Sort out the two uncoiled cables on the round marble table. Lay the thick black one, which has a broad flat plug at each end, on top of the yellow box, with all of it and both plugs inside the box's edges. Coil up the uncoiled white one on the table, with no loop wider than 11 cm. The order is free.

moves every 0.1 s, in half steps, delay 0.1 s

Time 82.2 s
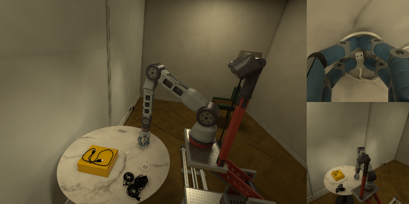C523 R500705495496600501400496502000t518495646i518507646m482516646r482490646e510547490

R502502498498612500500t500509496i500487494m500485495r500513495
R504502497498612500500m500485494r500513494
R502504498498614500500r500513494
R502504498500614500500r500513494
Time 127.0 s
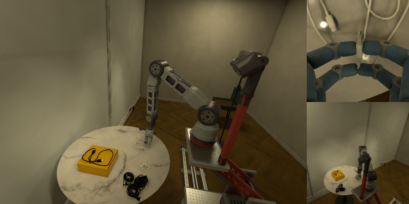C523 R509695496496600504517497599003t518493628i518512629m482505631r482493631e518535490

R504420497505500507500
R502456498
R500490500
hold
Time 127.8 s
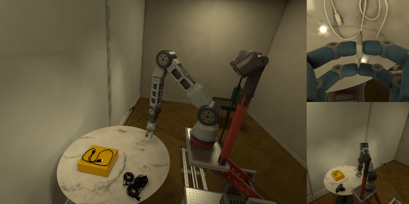C523 R509680496493600505517496598003t518493628i518512629m482505631r482493631e526523486

R480382501501500506500
R484380498505498509500
R482380498505498509500
R481382496505498509500
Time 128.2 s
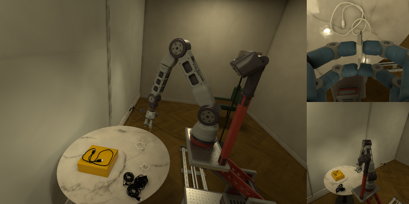C523 R505655496489599505518497598003t518493628i518512629m482505631r482493631e544505475

R479382497506498511500
R479380497510498515500
R479380495513498518500
R481382493511500521500
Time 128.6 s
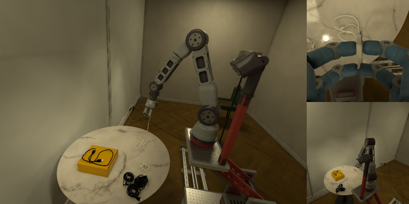C523 R501631496481598510517493598003t518493628i518512629m482505631r482493631e563493463

R479382493509502521500
R477382495509502523500
R475382495509502523500
R475384493507504523500
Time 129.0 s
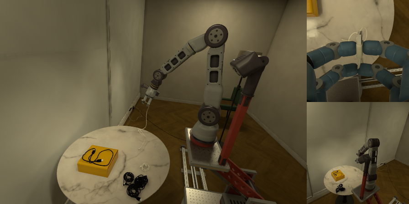C523 R496606495466593518519488598003t518493628i518512629m482505631r482493631e583487452

R475384491507504523500
R473382492507502525500
R471384492505502525500
R471386492505502525500
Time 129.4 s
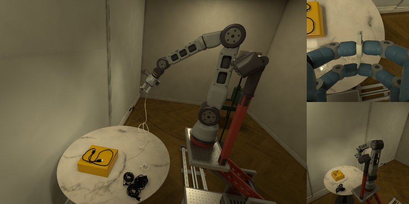C523 R489579493450583524523486596003t518493628i518512629m482505631r482494631e602487443

R469386492505502525500
R469384492505502525500
R467386492503502524500
R466386490504500526500
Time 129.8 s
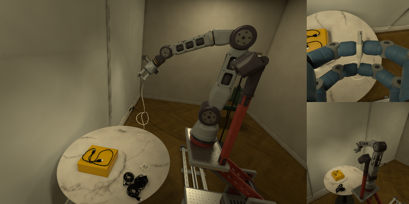C523 R482555492437573528527487595003t518493628i518512629m482505631r482493631e609487440

R464388491504500526500
R462388491501500520500
R460388491498500514500
R458388492498500512500
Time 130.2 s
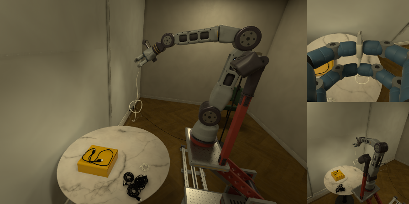C523 R475532490427562529529491595003t518493628i518512629m482505631r482493631e610487440

R460388491498500512500
R458388492498500512500
R458388492496500513500
R458388492496502513500
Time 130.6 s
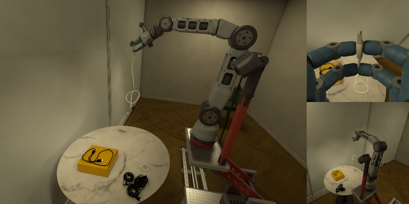C523 R467512489423557528530494595003t518493628i518512629m482505631r482493631e607487442

R461396493496500513500
R475432495
R490474499501500504500
hold
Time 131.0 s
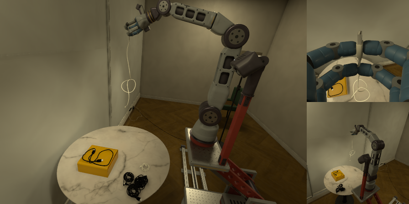C523 R460492487419552527531499595003t518493628i518512629m482505631r482494631e599486445

hold
hold
hold
hold
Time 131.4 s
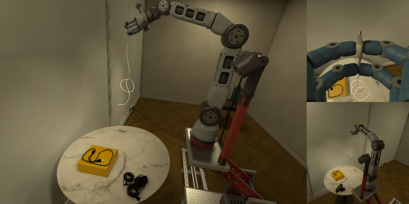C523 R460492487419552527531499595003t518493628i518512629m482505631r482494631e599486445

hold
hold
hold
hold
